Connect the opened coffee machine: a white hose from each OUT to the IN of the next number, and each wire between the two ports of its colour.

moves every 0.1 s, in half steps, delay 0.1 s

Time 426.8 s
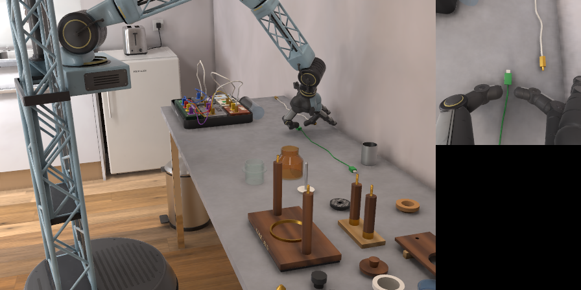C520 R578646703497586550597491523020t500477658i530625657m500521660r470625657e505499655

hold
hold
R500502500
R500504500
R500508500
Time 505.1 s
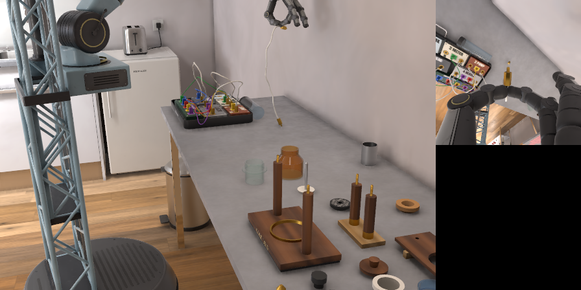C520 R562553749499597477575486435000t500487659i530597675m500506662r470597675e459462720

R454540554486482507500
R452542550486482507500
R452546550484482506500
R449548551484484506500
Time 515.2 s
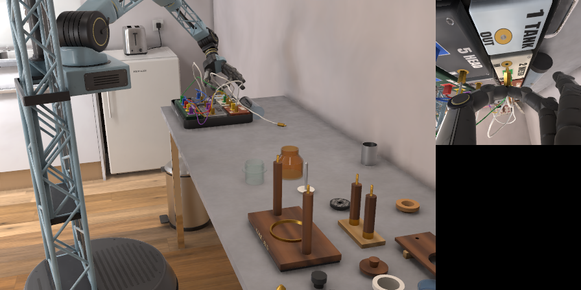C520 R502626795523571433597483515000t500487659i530597675m500506662r470597675e428507769

hold
hold
hold
R500506500493502497500
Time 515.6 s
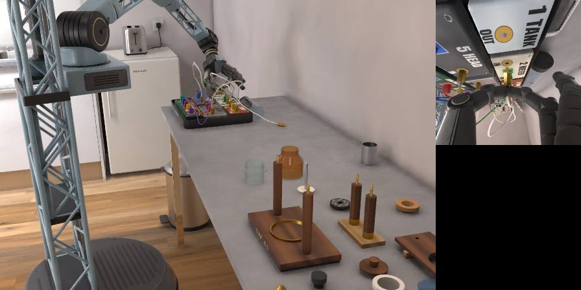C520 R502626794523571433597483515000t500487659i530597675m500506662r470597675e428507769

R498512499486504493500
R498516499481504493500m500491495
R500512496483502494500m500492495
R502508492
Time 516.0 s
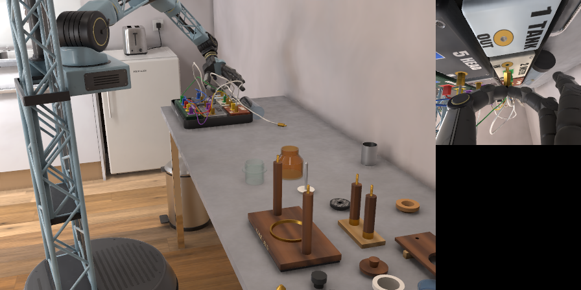C520 R502628794524564427597481514000t500487659i530597675m500506662r470597675e427514772

R501506489496500498500
R503504490
R503504490
R503504495
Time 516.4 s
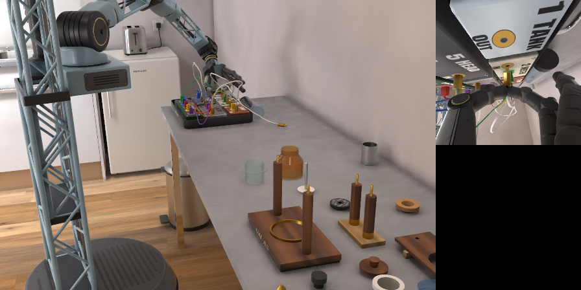C520 R502629792525560424597480515000t500487659i530597675m500506662r470597675e427518772

R501502498
R500502500
R499502502
R501500503
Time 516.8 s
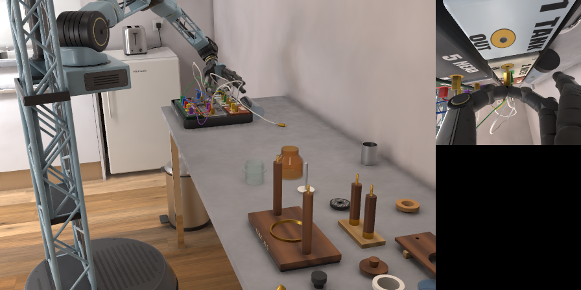C520 R503630791525560424597480515000t500487659i530597675m500506662r470597675e427518772

R501498503502500501500
R500496504506500501500
R500496509508498502500
R501494512510498503500
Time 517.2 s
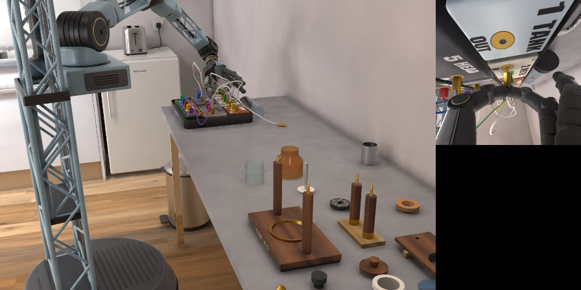C520 R503630792524562425597480515000t500487659i530597675m500506662r470597675e427517772

R501496512509498504500
R502496510509498504500
R502496510509498504500
R501498512510498503500
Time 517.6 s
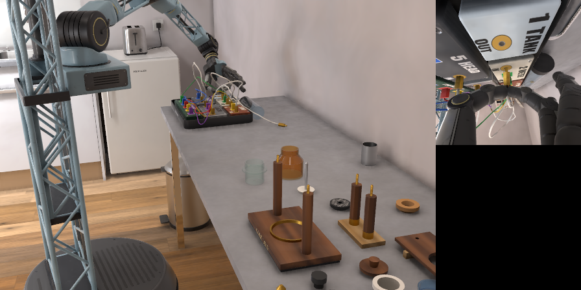C520 R503629795524567430597481515000t500487659i530597675m500506662r470597675e428513771

R501500512510498503500
R502500510507498503500
R502500510507500503500i500499500m500490494r500499500
R501502507505500503500t500506496m500489493
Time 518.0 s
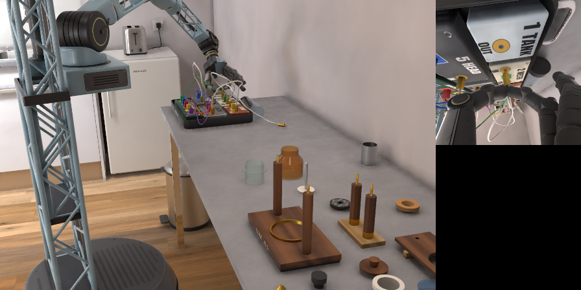C520 R503628797523571434597482515000t500487659i530597675m500506662r470597675e429510770

R501502503t500507496i500498501m500488493r500498501
Rt500508495m500487492
Rm500486491
Rt500509495
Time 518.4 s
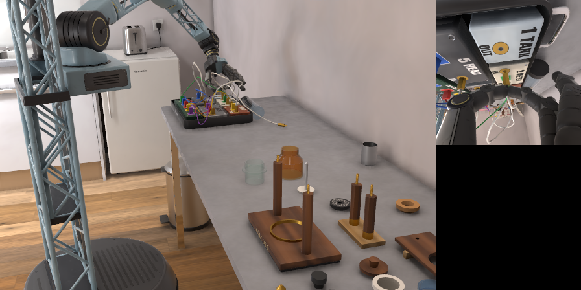C520 R503628798523573436597483515000t500487659i530596676m500506662r470596676e429509769

R501500498
R501488498r500499500
R500478496498500499500
R501478494496502498500t500508495i500499500m500487492
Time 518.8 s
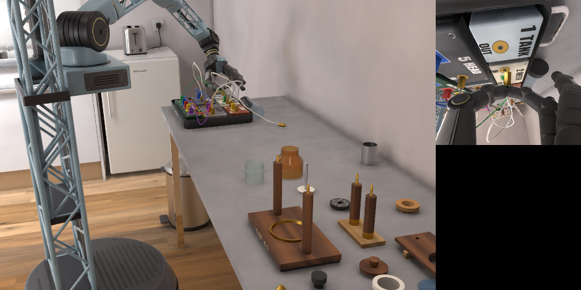C520 R503627798523573436597483515000t500487659i530595676m500506662r470594676e429508769

R499486493494502499500t500505496m500490494
Rt500505497i500501500m500492495r500501500
Ri500502499r500502499
Ri500502499r500502499
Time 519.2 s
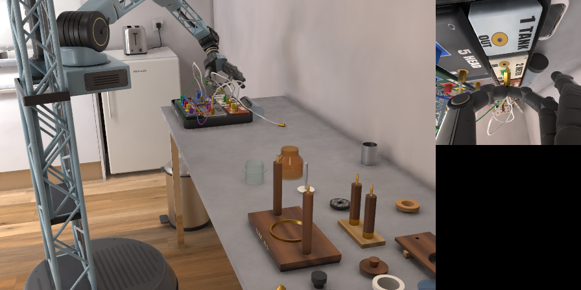C520 R503624797523571434597483515000t500487659i530595676m500506662r470595676e429508769

Ri500502499r500502499
R501502498498500499500
R499506493490502497500
R497512488482504496500r500501500
R496516485478504496500m500491495
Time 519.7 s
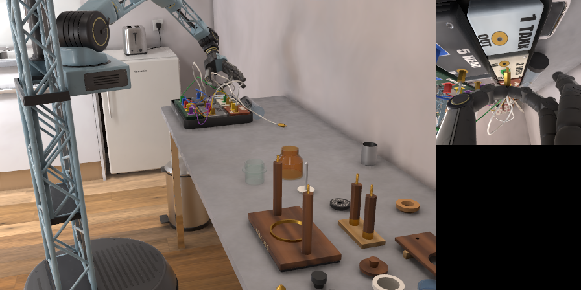C520 R503625796523569432597483515000t500487659i530597675m500506662r470597675e428510770

R497514483478504496500m500492495
R500508487481502498500
R499506493487502498500
hold
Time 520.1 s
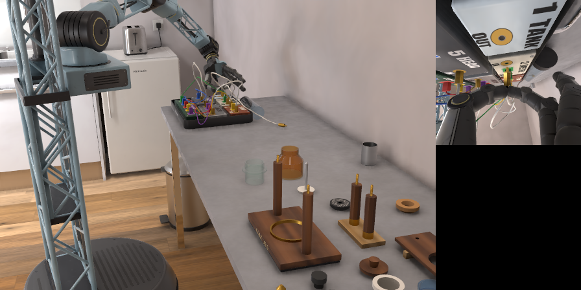C520 R503627793522558422597482515000t500487659i530597675m500506662r470598675e428521772

R499500497
hold
hold
hold
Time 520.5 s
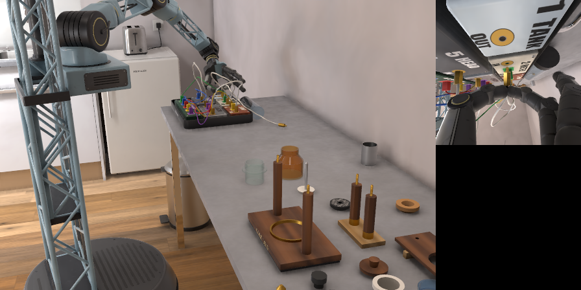C520 R503628793522556420597482515000t500487659i530597675m500506662r470598675e428523773

R500504500
R500508500
R500510500
R500508500
hold
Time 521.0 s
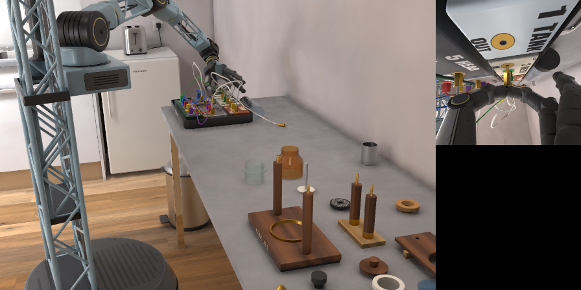C520 R503629793522556420597482515000t500487659i530597675m500506662r470598675e429524773

R503504499
hold
R500500500
hold
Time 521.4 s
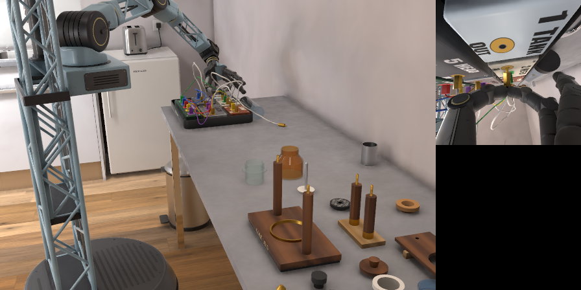C520 R503630793522556420597482515000t500487659i530597675m500506662r470598675e429525773

hold
hold
hold
R500502500
R502502501
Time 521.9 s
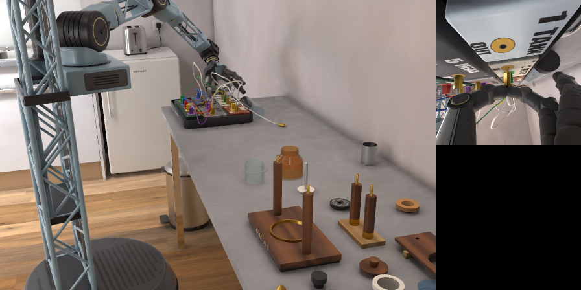C520 R503630793522556420597482515000t500487659i530597675m500506662r470598675e429525773

R501500503502500501500
R501498507504498500500m500491495
R500496509506498501500t500506496i500499501m500490494r500499501
R501498512506498501500t500507496i500498501m500489493r500498501
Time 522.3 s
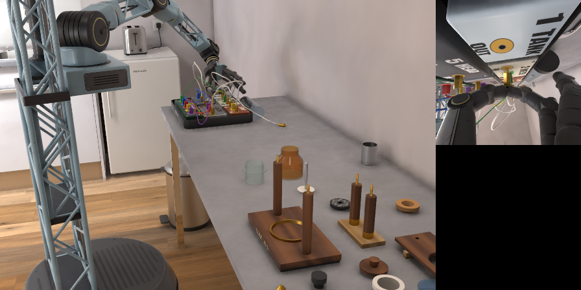C520 R503630794522557421597482515000t500487659i530597675m500506662r470598675e429524773

R501500512506500501500t500507495m500488492
R501500512506500501500t500508495m500487491
R502502510506500501500t500509495i500499500m500485491r500499500
R502504510506498501500
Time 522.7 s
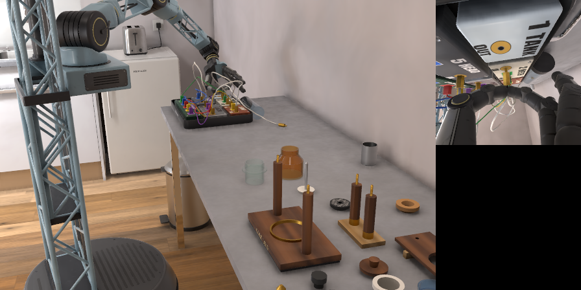C520 R503629796523561424597482515000t500487659i530595676m500506662r470596676e429522773

R501504507r500499500
R499504506
R501506503502500501500
hold
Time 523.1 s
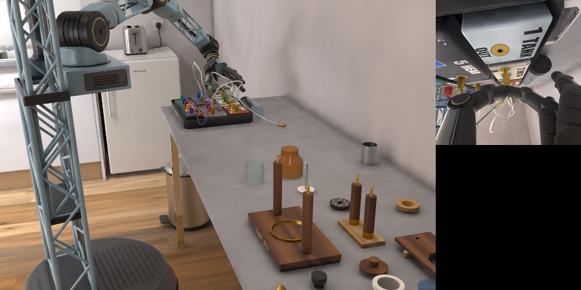C520 R503629798523563425597482515000t500487659i530595676m500506662r470594676e429521772

hold
hold
R503500490498500499500
R502496481496502500500
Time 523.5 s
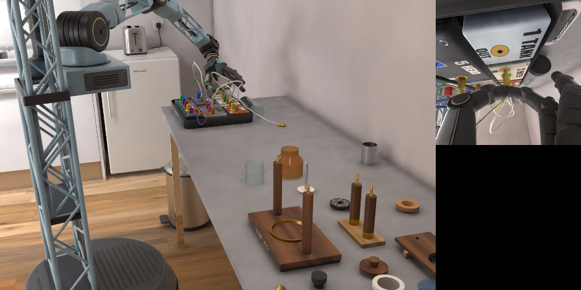C520 R503629798523563426597482515000t500487659i530595676m500506662r470594676e429521772

R500498476492502498500
R498502477487502498500
R496504480490502497500t500507496i500499501m500489493
R498502486492502498500t500505497m500492495
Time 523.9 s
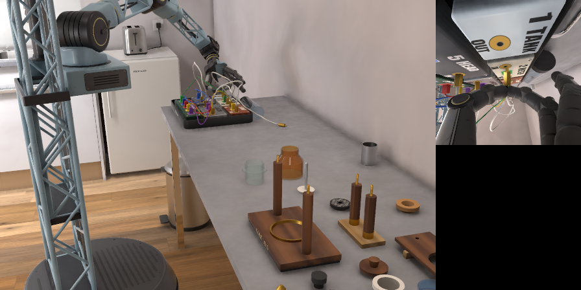C520 R503628794522559423597482515000t500487659i530595676m500506662r470594676e429521772

Ri500501500r500501500
Ri500502499r500502499
Rr500502499
R501500498i500502499r500502499
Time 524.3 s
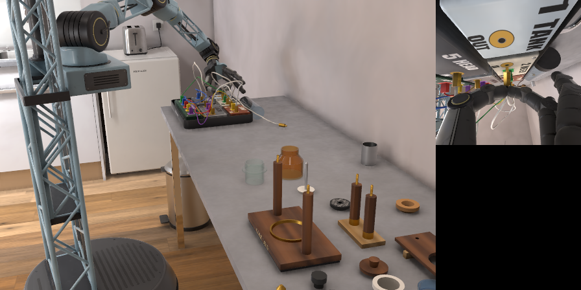C520 R503629792522556420597482515000t500487659i530596676m500506662r470595676e429523773

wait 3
R499502502
R499504502
R499506502i500501499
R501504503
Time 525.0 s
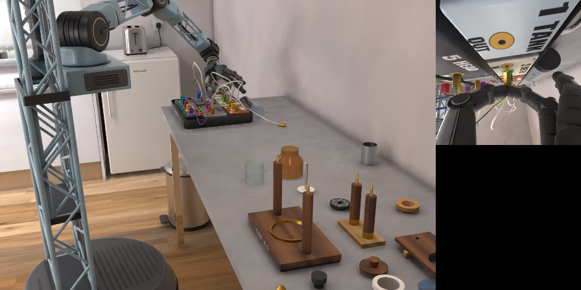C520 R503629792522556420597482515000t500487659i530597675m500506662r470597675e429524773

hold
hold
R499500502
R498500504502498501500
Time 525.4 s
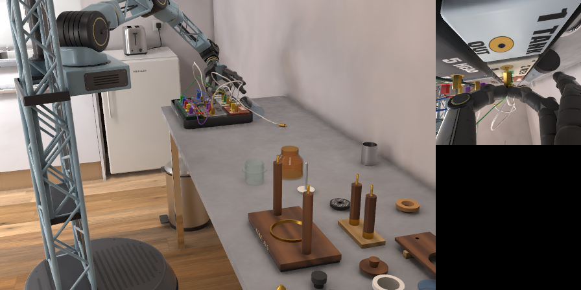C520 R503630793522556420597482515000t500487659i530598675m500506662r470597675e429525773

R499498506506498501500
R501496507508498502500
R502498510508500502500
R502500510508500502500
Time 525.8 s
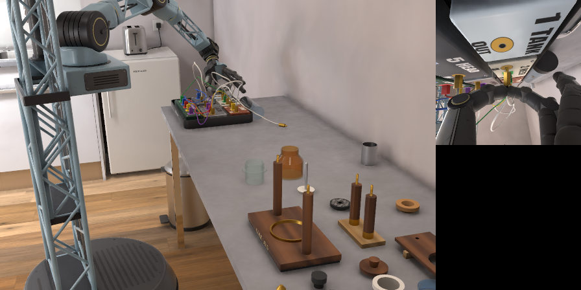C520 R503629794523559422597482515000t500487659i530598675m500506662r470597675e429522773

R502500510508498502500m500491494
R502500510508498502500t500506496i500499501m500490493r500499500
R502502510508498502500t500507496i500498501m500489493r500499501
R502504510507500499500t500508495m500487492r500499501
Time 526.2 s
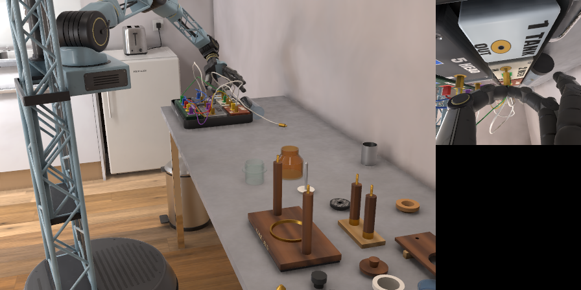C520 R503629796523563426597483515000t500487659i530598675m500506662r470597675e429519772

R502504505504500500500i500498501m500486491r500499501
Rt500509494m500485490
Rr500499500
hold
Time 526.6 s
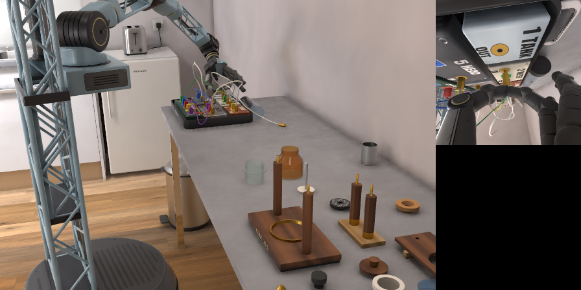C520 R503629798523566428597482515000t500487659i530595676m500506662r470596676e429518772

hold
R501504498t500508495i500499500m500486491
R502508496504498500500t500507496m500488493
R501512494509498500500t500506497m500490495
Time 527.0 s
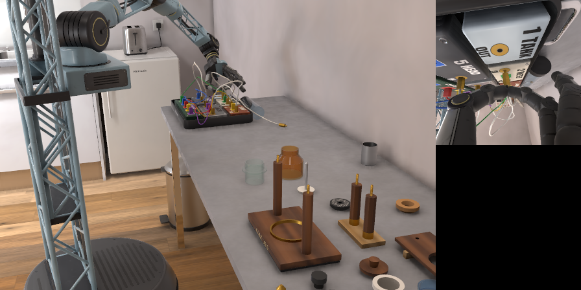C520 R503629797523566428597483515000t500487659i530595676m500506662r470595676e429518772

R500512491513498500500t500505497i500501500m500491495
R500516491513498500500i500503499m500492495r500502499
R501518494t500504498i500505498m500493496r500505498
R500522496i500507497r500507497
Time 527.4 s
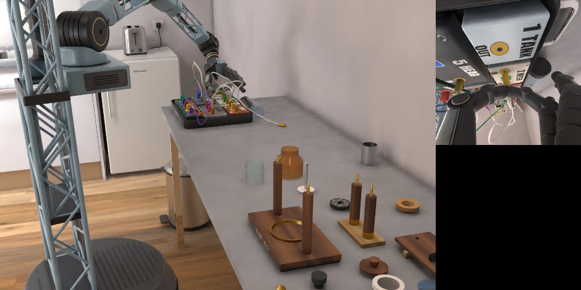C520 R504630796524571433597481515000t500487659i530596676m500507662r470595676e428512770

R500524496i500507496r500507496
R500526496i500507496r500506496
R500530496i500505497r500506497
R501534494i500505498m500492498r500505498
